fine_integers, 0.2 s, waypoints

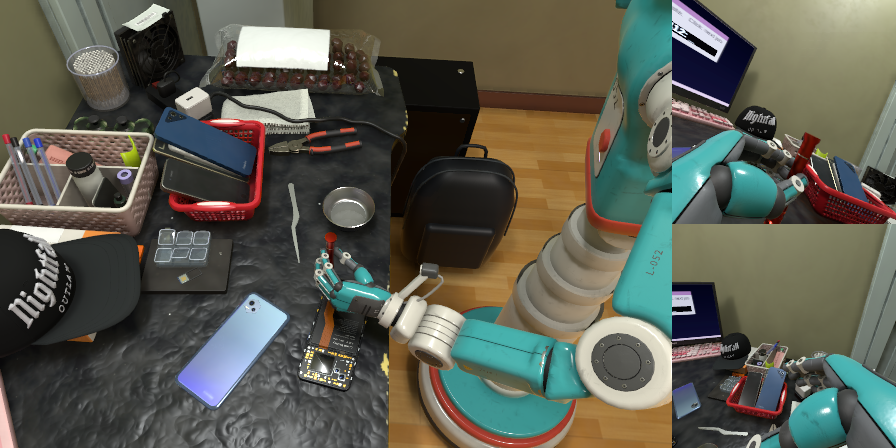R 422 -94 344, -5 79 -61, 99 10 5, 63, tips 10 -8 81, 14 69 82, 3 70 83, -8 70 80, -19 69 68. L 390 239 94, 66 -75 -1, -72 -63 -27, 6, tips 13 -25 81, 13 -42 84, 2 -40 83, -8 -39 80, -14 -26 40. Camera 300 585 632, 15 -59 -80, -96 -27 2
42220,-9433,34409,-15646,-17794,-8255,6340,983,-761,8133,1394,6941,8211,259,6984,8272,-829,7006,8028,-1857,6864,6761,38993,23922,9376,16863,-10594,18854,601,1275,-2546,8117,1336,-4236,8414,247,-4038,8340,-849,-3861,8049,-1426,-2579,3983

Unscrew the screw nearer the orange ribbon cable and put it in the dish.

42200,-9501,34417,-15643,-17798,-8269,6340,982,-761,8133,1394,6941,8212,259,6983,8273,-830,7005,8029,-1858,6863,6762,38971,23870,9286,19198,-8499,20448,0,1111,-3899,7525,1311,-3151,8084,279,-3501,8113,-835,-3764,8017,-1352,-2588,3954
